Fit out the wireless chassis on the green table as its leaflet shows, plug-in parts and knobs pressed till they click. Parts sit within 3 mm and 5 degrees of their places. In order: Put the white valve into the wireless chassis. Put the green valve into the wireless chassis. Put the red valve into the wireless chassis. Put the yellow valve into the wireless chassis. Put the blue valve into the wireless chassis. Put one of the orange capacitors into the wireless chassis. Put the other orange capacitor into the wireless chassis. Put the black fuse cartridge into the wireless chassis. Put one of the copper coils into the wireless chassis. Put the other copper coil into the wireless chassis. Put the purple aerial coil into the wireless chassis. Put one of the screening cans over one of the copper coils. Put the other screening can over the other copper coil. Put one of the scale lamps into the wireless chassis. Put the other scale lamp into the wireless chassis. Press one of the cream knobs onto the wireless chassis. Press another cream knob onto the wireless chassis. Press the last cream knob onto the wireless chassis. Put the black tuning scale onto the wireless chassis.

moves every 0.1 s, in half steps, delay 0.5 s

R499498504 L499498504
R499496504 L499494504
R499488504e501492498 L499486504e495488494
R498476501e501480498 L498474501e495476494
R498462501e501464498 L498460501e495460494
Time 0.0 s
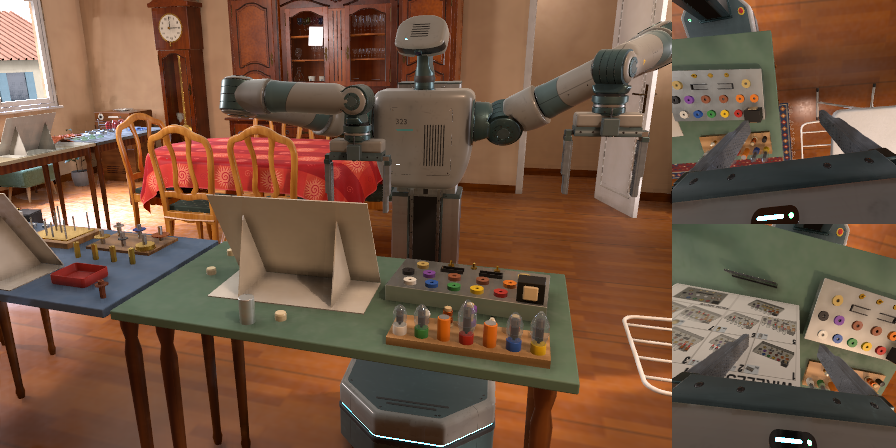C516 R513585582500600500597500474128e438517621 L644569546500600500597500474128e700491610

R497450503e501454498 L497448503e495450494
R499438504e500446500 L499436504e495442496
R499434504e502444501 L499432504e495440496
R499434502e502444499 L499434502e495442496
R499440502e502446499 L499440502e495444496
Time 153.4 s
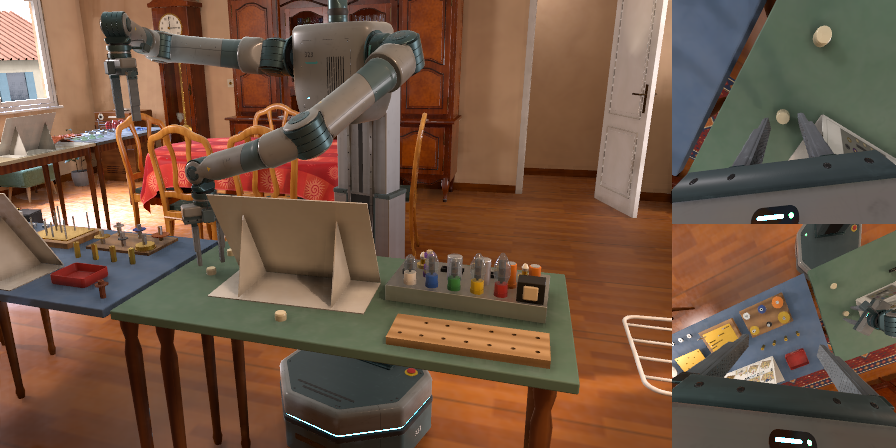C516 R343535672500600500564500423128e348481756 L408633620501600500592499539052e484539592

L504496499
hold
hold
L504498501
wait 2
L500518500
L496536499
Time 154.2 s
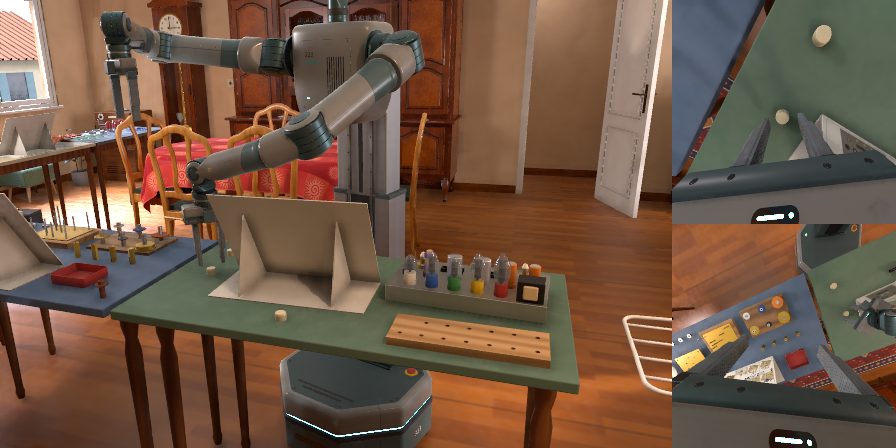C516 R343535672500600500564500423128e348481755 L409633620500600500592499539052e485539592

L498542499
L498532499
L502518501
hold
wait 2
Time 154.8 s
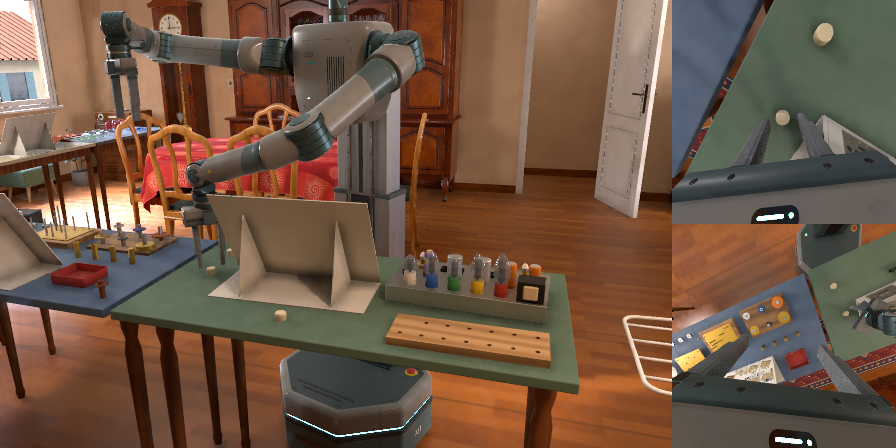C516 R343535672500600500564500423128e348481755 L408636620501600501592499539052e484541593

L502498501
hold
L502498501499500502460
L502498501499500502460
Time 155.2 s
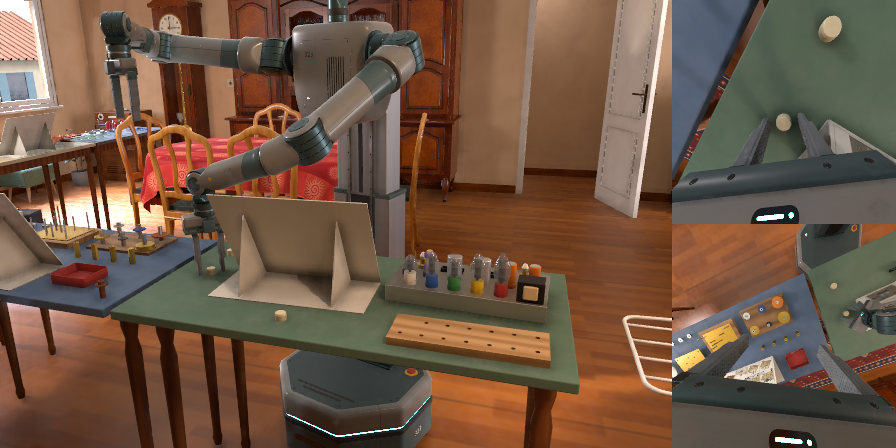C516 R342535672500600500564500423128e348481755 L408641620501600501592499539052e484543595

L504498501500500500465
hold
L504480501
L502450501e494470484
L501414498e496450470
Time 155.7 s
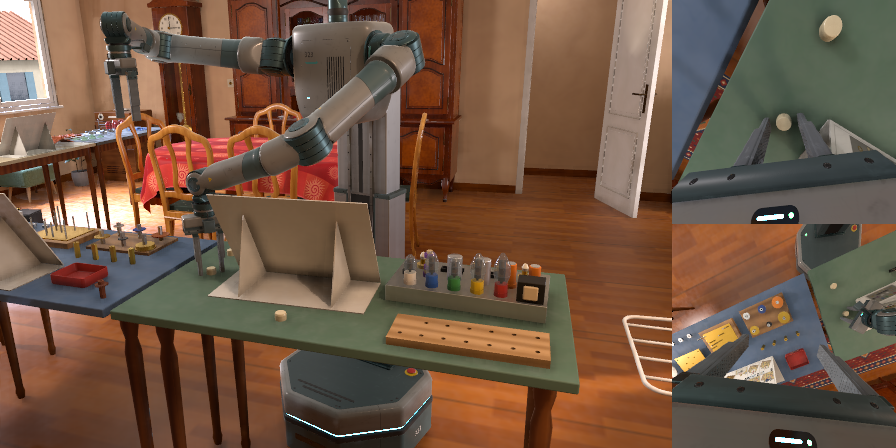C516 R343535672500600500564500423128e348481755 L408641620500600500592500539035e484543595

L502386501e496436463
L504370501500500500500e496430463
L504362501
L504360501
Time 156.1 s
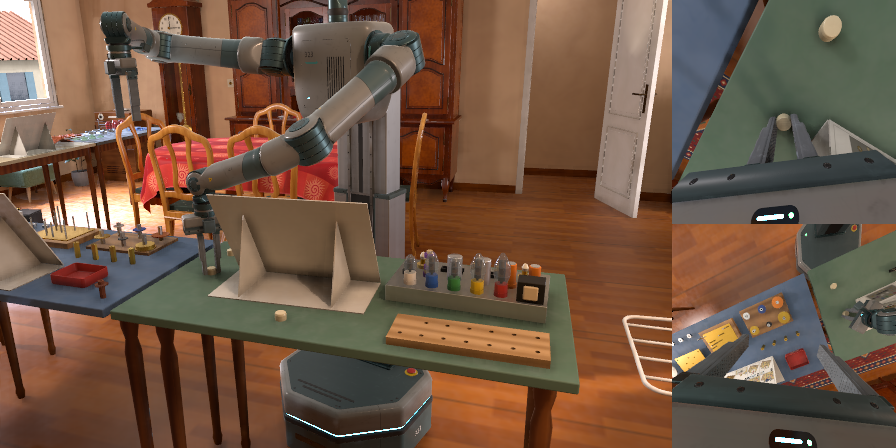C516 R343535672500600500564500423128e348481755 L408640620500600500592499539026e484543595

L502360501
L509372498e497426474
L518396495501502498500e505438474
L547428489501506498500
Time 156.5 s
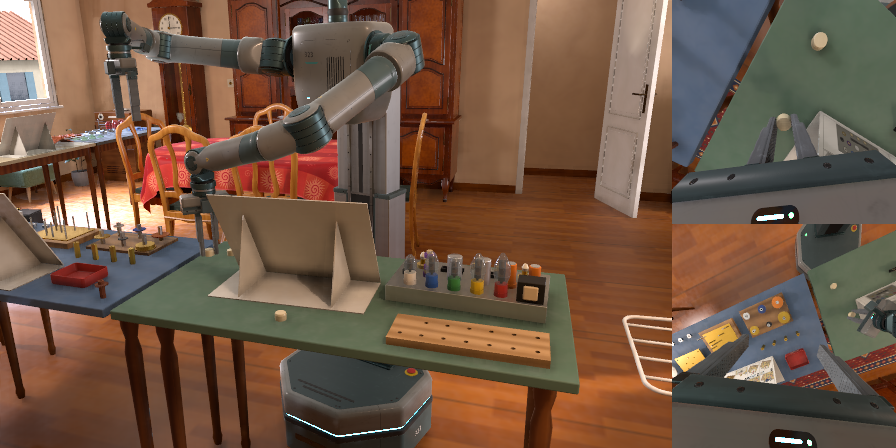C516 R343535672500600500564500423128e348481755 L408624620500600500592500539026e484533589

L584460476501512498500
L613484468500516500500
L631502463500518500500
L637510465501518498500e609500440
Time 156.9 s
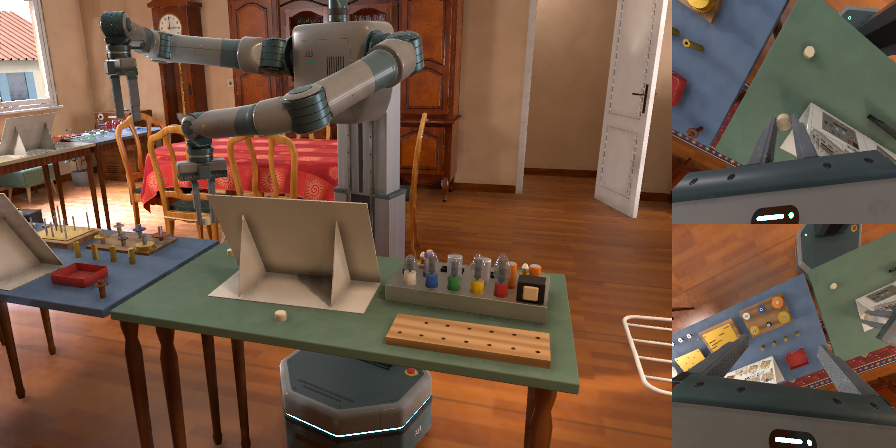C516 R343535672500600500564500423128e348481756 L408600620500600500592500539026e485521583

L639514467501518498500e611500447
L636514471501518498500e614498452
L637516473501518498500e618504459
L637518473501518498500e621502464
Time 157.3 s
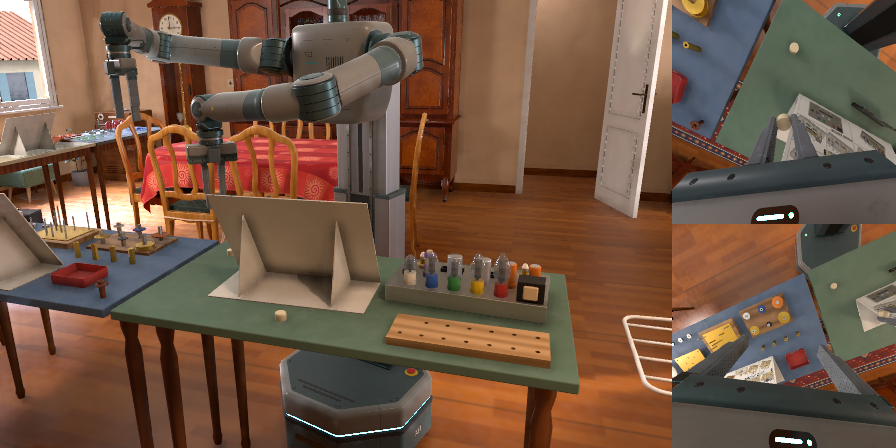C516 R342535672500600500564500423128e348481755 L419591617500600500594501534026e493515575

L639518474501518498500
L637520473501518498500
L636518477501518498500
L637520479501518498500
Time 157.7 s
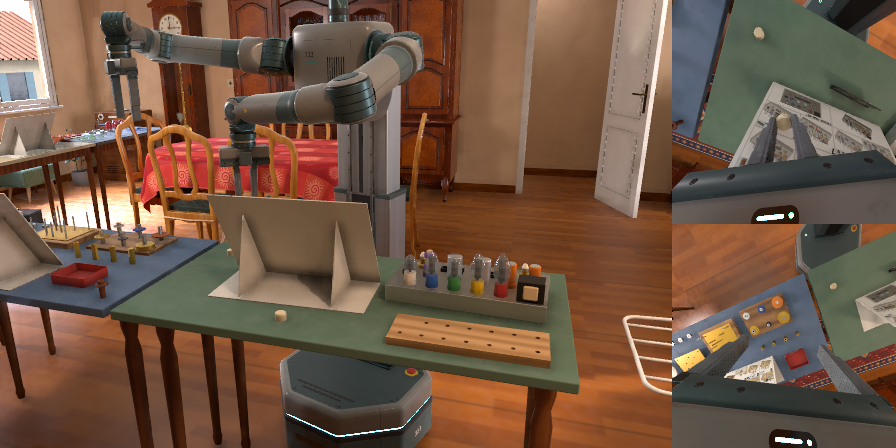C516 R343535672500600500564500423128e348481756 L442593611499600500597501523026e513515565

L637520481501518498500e635492495
L639522482501518498500e639490503
L638520484500518500500e640488513
L637522486500518500500e644488521
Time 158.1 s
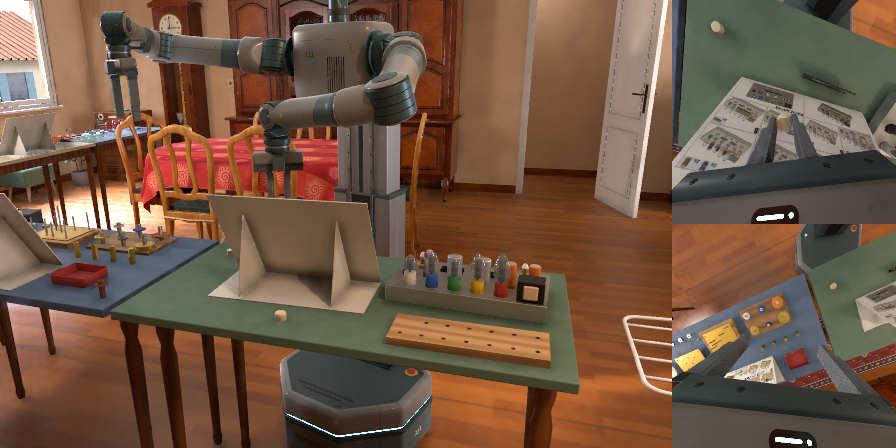C516 R343535672500600500564500423128e348482756 L464596606499600500599501513026e535516559

L637522488500518500500
L637522488501518498500
L638522490501518498500
L638524492501518498500
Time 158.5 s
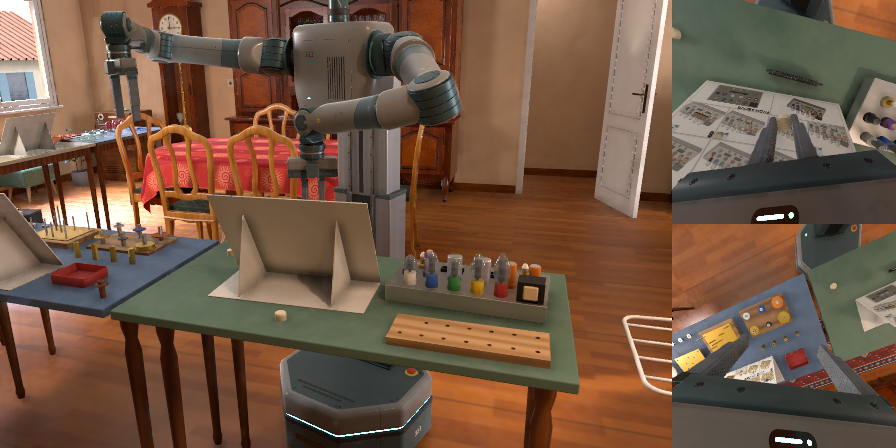C516 R343535672500600500564500423128e348482756 L487600602500600500600500502026e558515558

L637524494500518500500
L637524496498516499500
L636524498498516499500
L636526498499516498500
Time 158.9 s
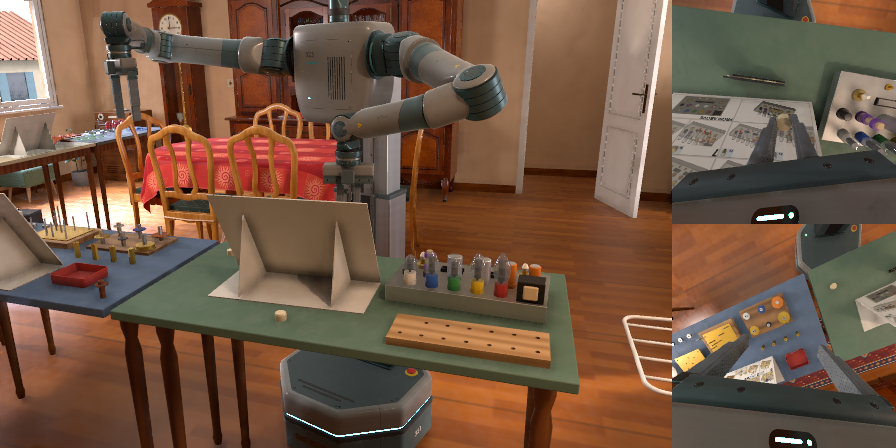C516 R343535672500600500564500423128e348482756 L510604599500600500600500491026e584513563

L635526500501518498500
L635528502500518500500
L635530502500518500500
L624534505500516500500
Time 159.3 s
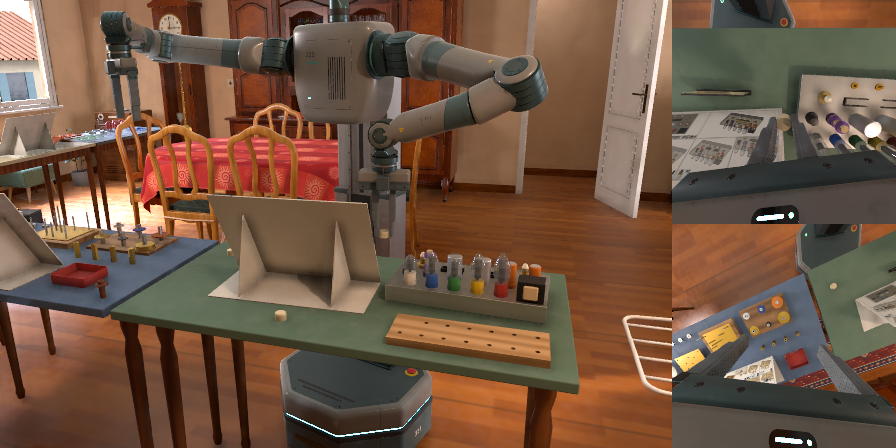C516 R343535672500600500564500423128e348482756 L533608598500600500598500481026e609509574

L601536504500512500500
L570536504498508499500
L537530502
L514520502
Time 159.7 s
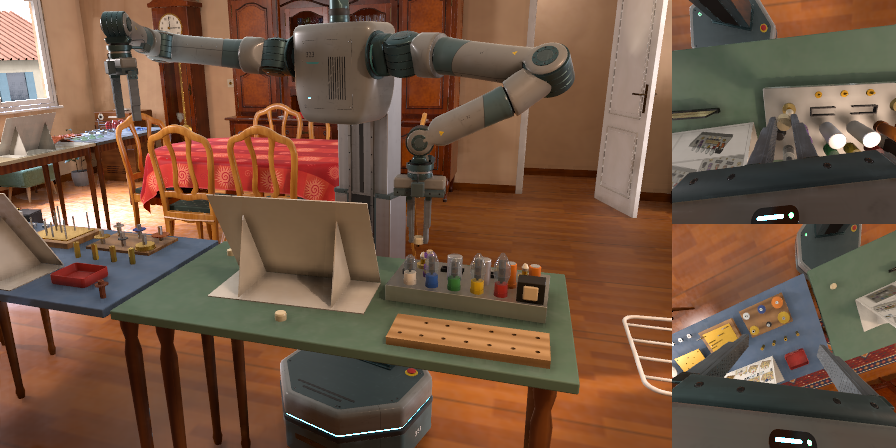C516 R343535672500600500564500423128e348482755 L556613597500600500596500471026e629503590

hold
L501504502
L501500502
hold
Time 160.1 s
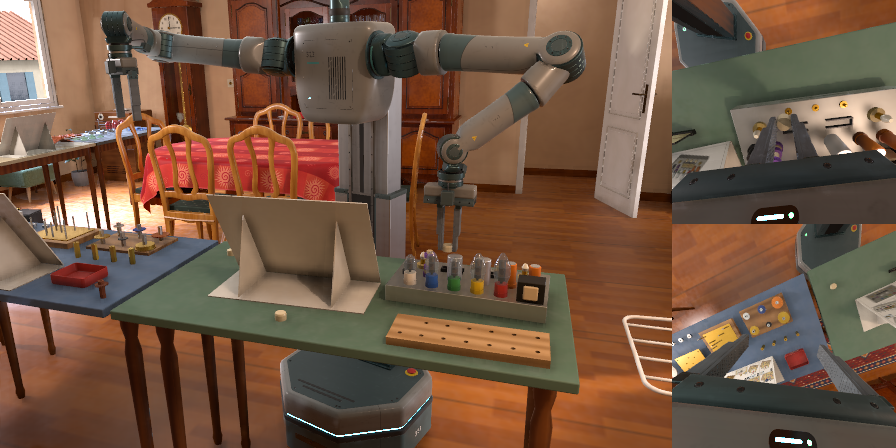C516 R343535672500600500564500423128e348482755 L575619598500600500593500463026e639497602

hold
hold
hold
hold
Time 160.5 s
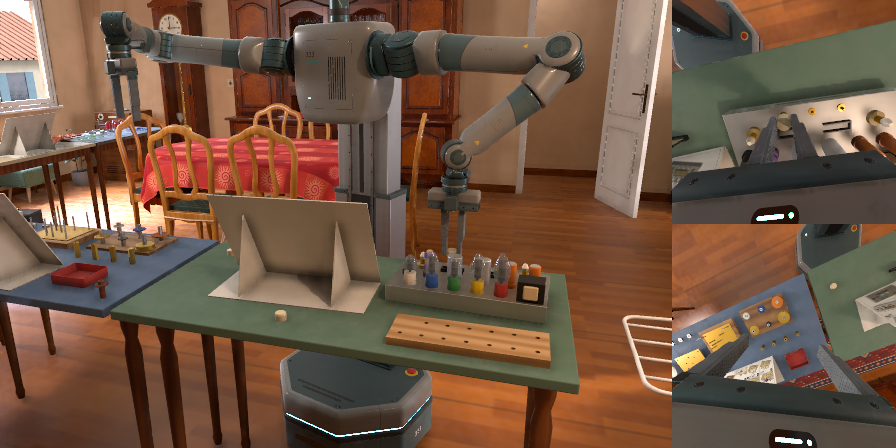C516 R343535671500600500564500423128e348482755 L576622598500600500593500462026e639497601

L498500501
hold
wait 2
L501506502502500501500
L499514502
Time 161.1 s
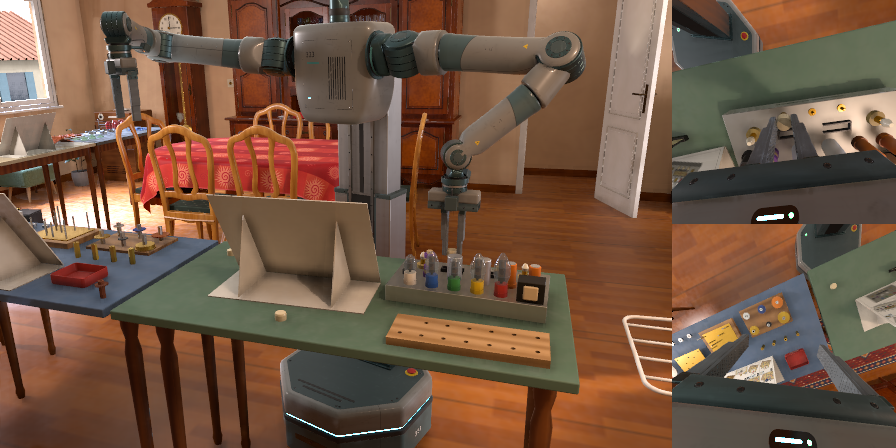C516 R343535672500600500564500423128e348482755 L576622598500600500593500463026e639497601

L499524502
L500530500
L502534501
L501532502
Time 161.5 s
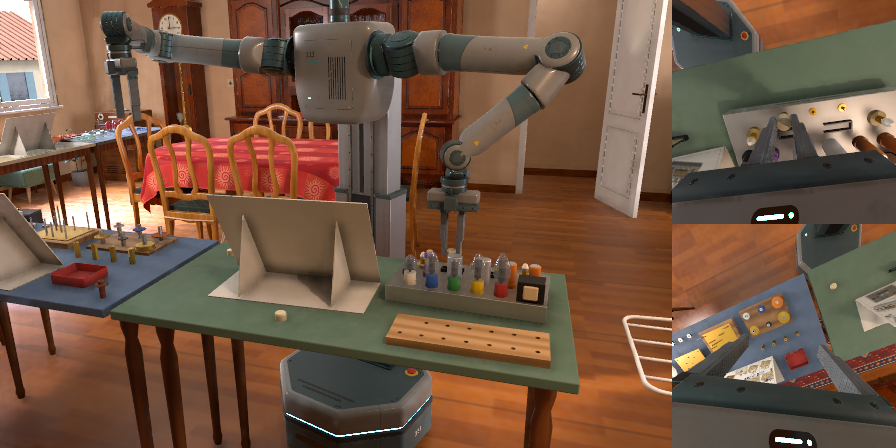C516 R343535672500600500564500423128e348482755 L576622598500600500593500463026e638497601

L501526502
L501518502
L499512502
hold
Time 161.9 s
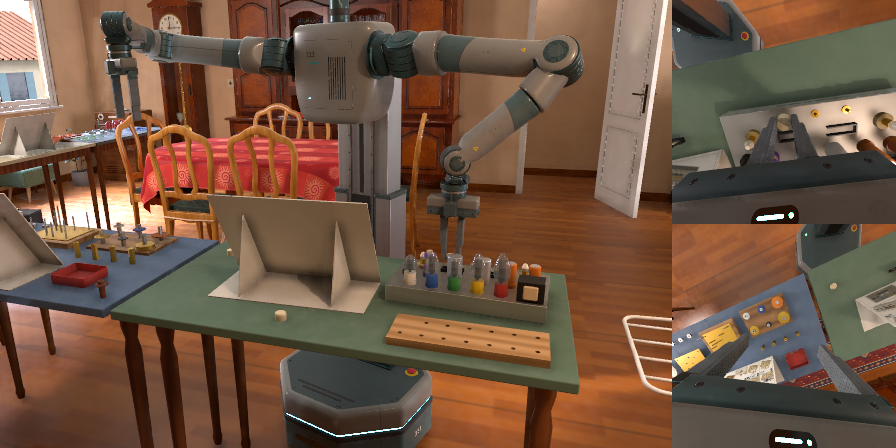C516 R343535672500600500564500423128e348482755 L576626598500600501593500463026e637499599

hold
hold
hold
hold
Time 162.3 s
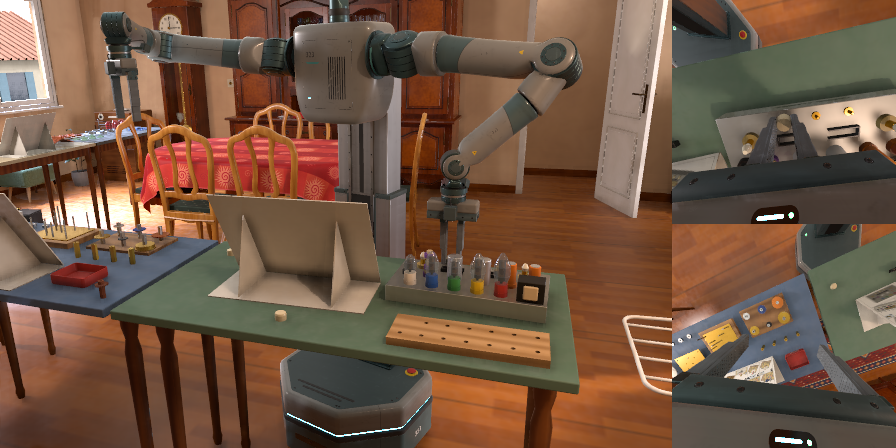C516 R343535672500600500564500423128e348482755 L576629598501600500593500463027e635501597

L500506500
L500512500
L499516502
L499518502
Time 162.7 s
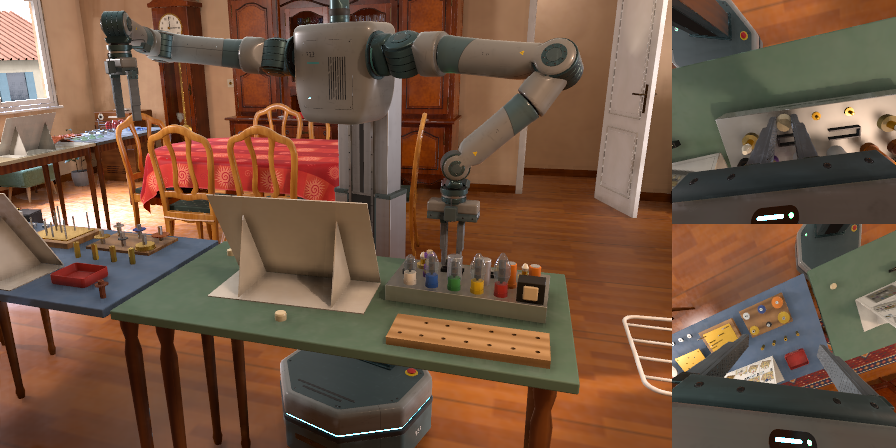C516 R343535672500600500564500423128e348482755 L576629598500600501593500462026e635501597

hold
L499516502
L499506502
L499496502
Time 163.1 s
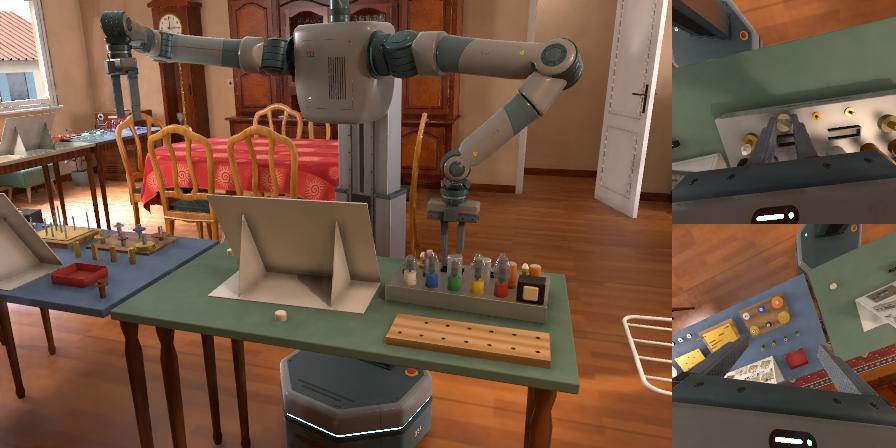C516 R343535672500600500564500423128e348482755 L576629598500600501593500462027e635501597

L499494502
hold
L498492501
hold
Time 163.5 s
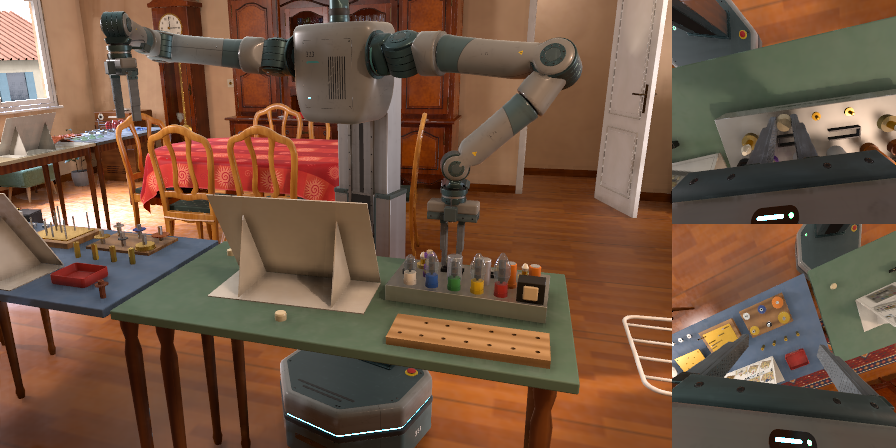C516 R343535672500600500564500423128e348482755 L576629598501600500593499462026e635501597

hold
hold
hold
L500496500
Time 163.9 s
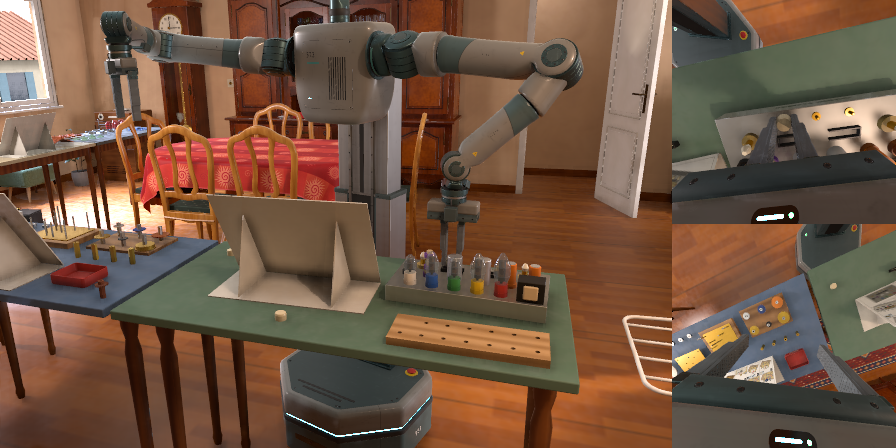C516 R343535671500600500564500423128e348482755 L576629598500600500593500462026e635501597

hold
hold
L499496502
hold
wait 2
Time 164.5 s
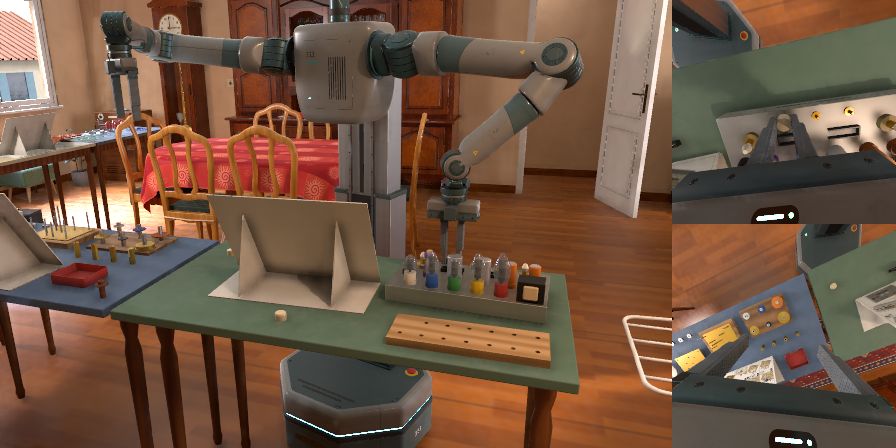C516 R343535672500600500564500423128e348482755 L576628598500600501593500462026e635500597

L499478502
L499462502
L499460502
L501474502
hold
L502496501
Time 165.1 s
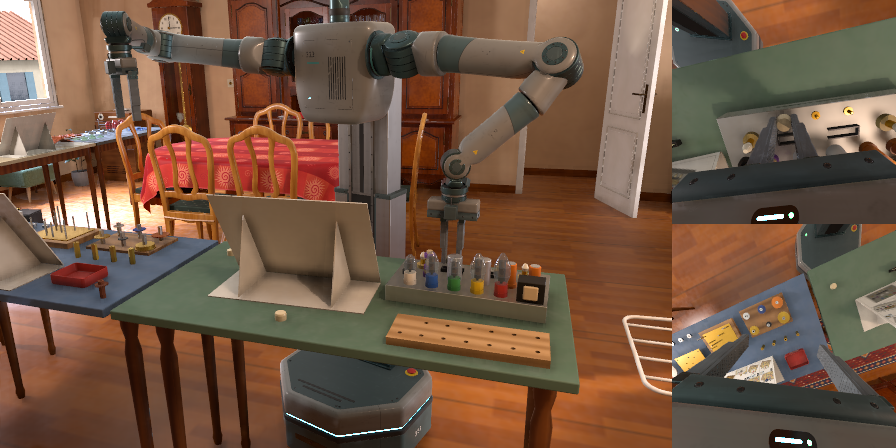C516 R343535672500600500564500423128e348482755 L576628598500600501593500462026e636500598

hold
hold
hold
hold
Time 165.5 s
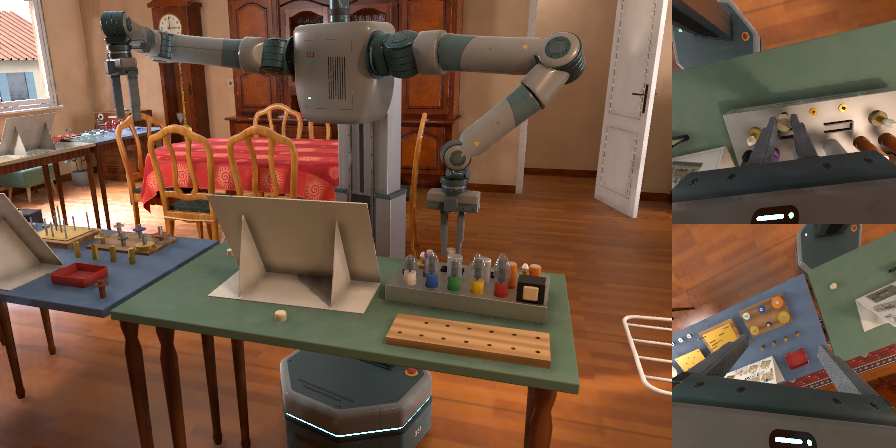C516 R343535672500600500564500423128e348482755 L576622598500600500593500463026e638497601

hold
hold
L501500504
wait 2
L501498502
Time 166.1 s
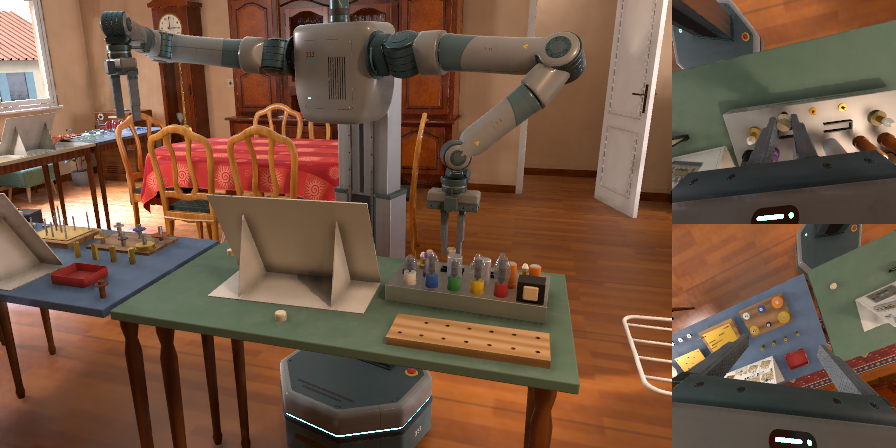C516 R343535672500600500564500423128e348482755 L576622598500600501593500463026e638497601

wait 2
L502510501
L501520502
L501530502
L501534502
L502536501
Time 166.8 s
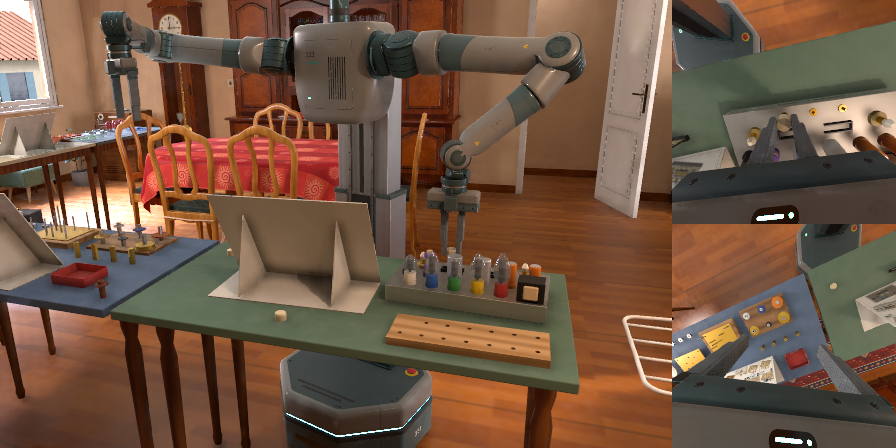C516 R343535672500600500564500423128e348482755 L576622598500600501593500462026e638497601

L501532502
L501516502
L501500502
L501498502
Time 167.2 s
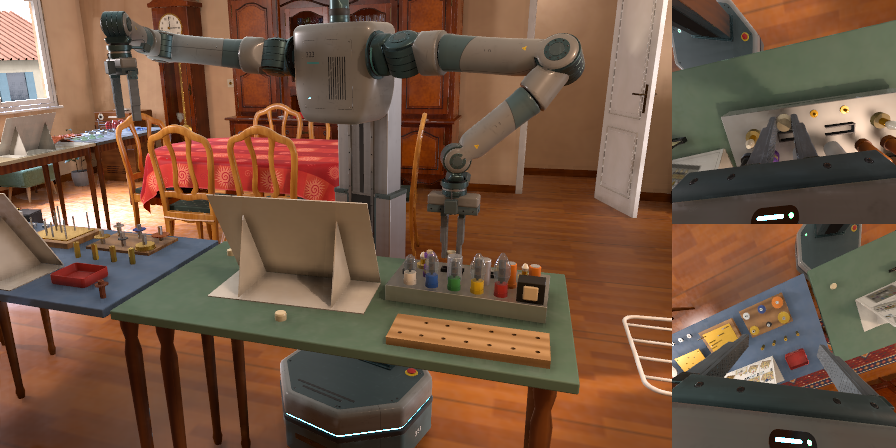C516 R343535672500600500564500423128e348482755 L576625598500600501593500462026e637499599

hold
hold
hold
hold
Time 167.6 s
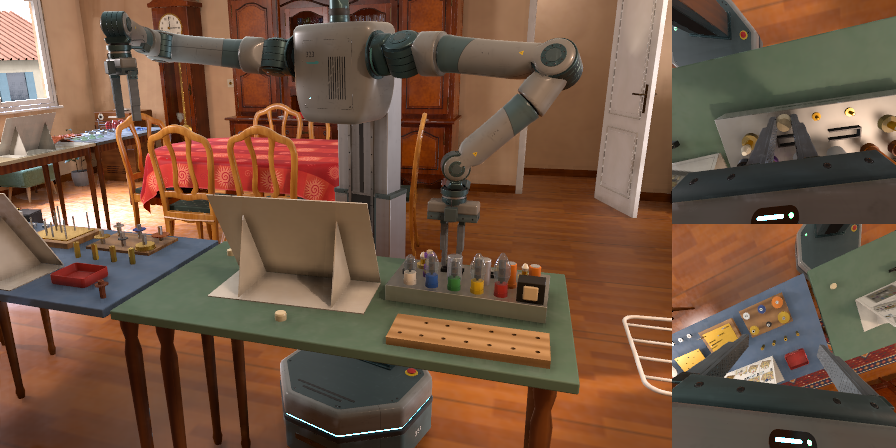C516 R343535672500600500564500423128e348481755 L576629598500600500593500462027e635501597

L501498502500500500526
L501496502
hold
hold
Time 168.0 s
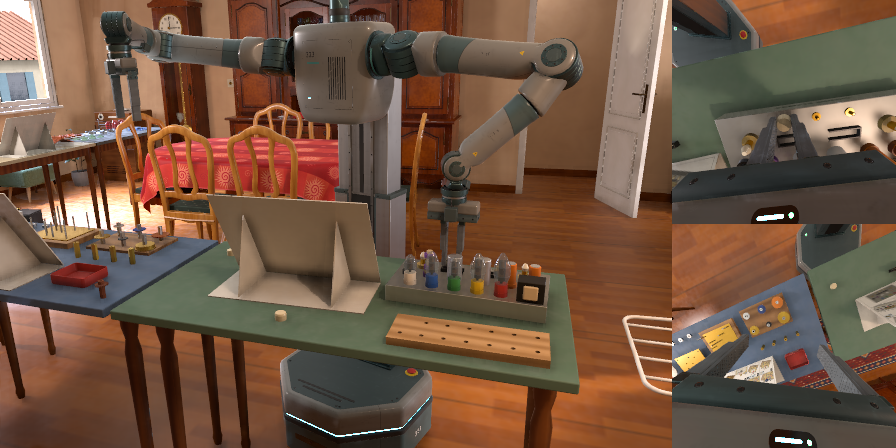C516 R343535672500600500564500423128e348482755 L576629598500600500593500462026e635501597

hold
L499494502
L499472502
L498446501
L489430501
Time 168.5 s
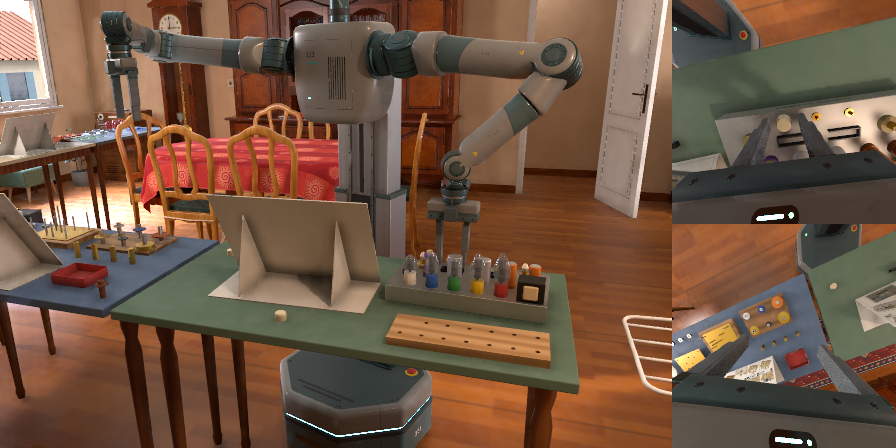C516 R343535672500600500564500423128e348482755 L576629598500600500593500462052e635501597

L474428503
L436448506
L398468508
L372488511e411560399
L363494512e391564389
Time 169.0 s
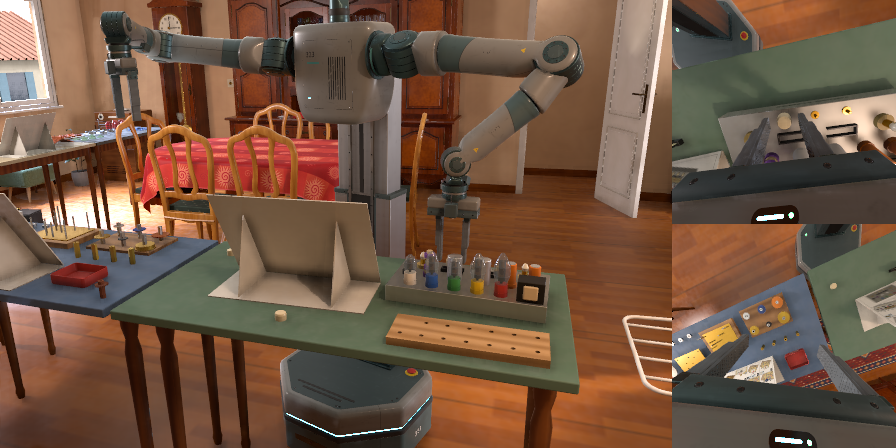C516 R343535671500600500564500423128e348482755 L576625598500600500593500462052e637499599

L363498514
L363498521
L361500526
L363500529
